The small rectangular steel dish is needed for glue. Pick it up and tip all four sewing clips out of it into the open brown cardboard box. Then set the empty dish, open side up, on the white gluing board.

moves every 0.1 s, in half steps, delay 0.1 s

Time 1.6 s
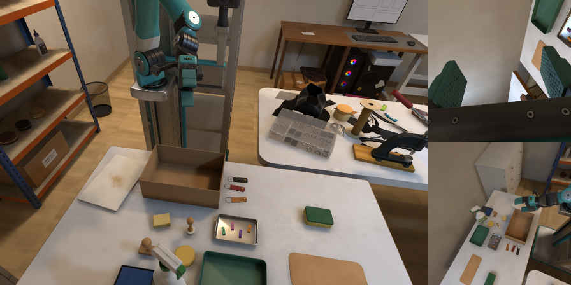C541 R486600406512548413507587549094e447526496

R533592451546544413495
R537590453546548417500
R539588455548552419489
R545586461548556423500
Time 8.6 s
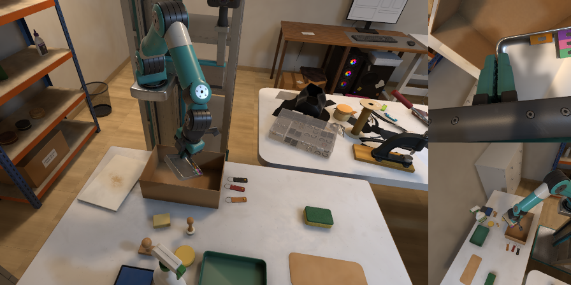C541 R477657413464592514564535432002e472553453

R469492543475472549500
R473492545471474549500
R475494545469474547500
R479496543467476545500
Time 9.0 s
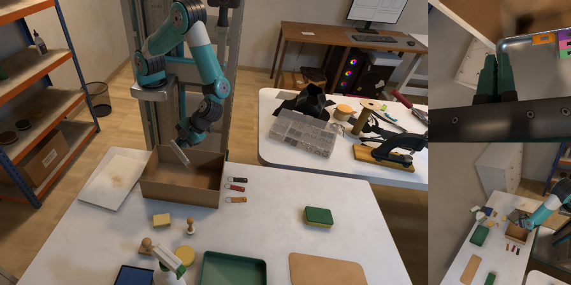C541 R471655422435575488563544436002e485555462

R485500540465476545500
R489502536463478543500
R493504534461476541500
R501506528459476539500
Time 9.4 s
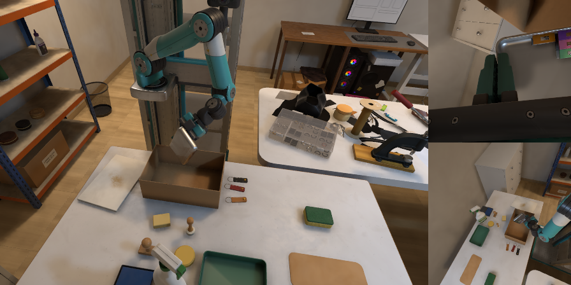C541 R469655430421546460560546435002e502566472

R507508522459478537500
R506508516463482531500
R504508512471484523500
R502506508482490512500
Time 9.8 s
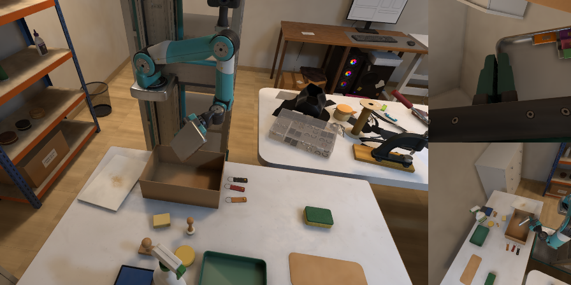C541 R470657433421515440560542432002e515586481

hold
hold
hold
hold
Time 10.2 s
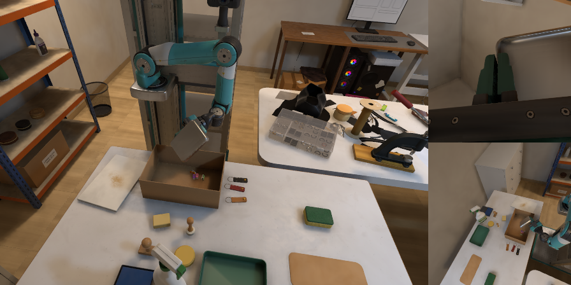C541 R470657434422511438560541431002e516588482

hold
R496486494504506486500
R488474486505512470500
R477472481507520456500
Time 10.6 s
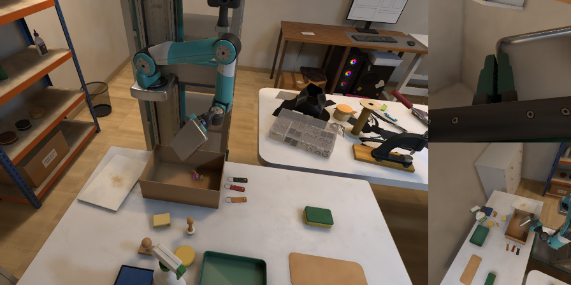C541 R469655433421521442561536430002e513579479

R469478477505524452500
R461484475503528448500
R457492475499528446500
R455500475495530448500
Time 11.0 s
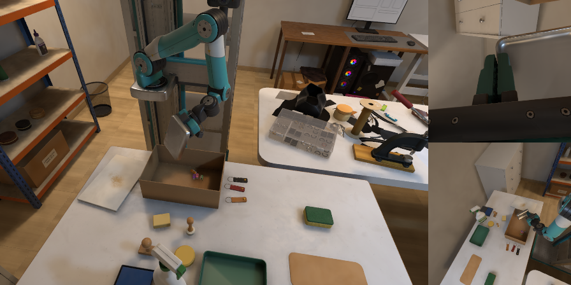C541 R461652428425550457557516419002e495559470

R453506475493532450500
R455510477493534452500
R455512477491536454500
R455516477489536456500
